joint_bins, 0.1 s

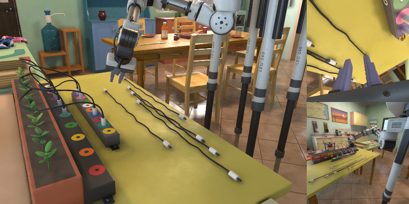R joints 49 110 -110 112 83 -93 -7, 707 -105 112, 3 -56 -83, 92 -31 24, 23. Torso joints 676. Base. Camera 1079 862 434, -46 -80 -38, -87 49 1

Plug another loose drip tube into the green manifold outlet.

113 127 120 132 130 118 126 54 127 128 128 128
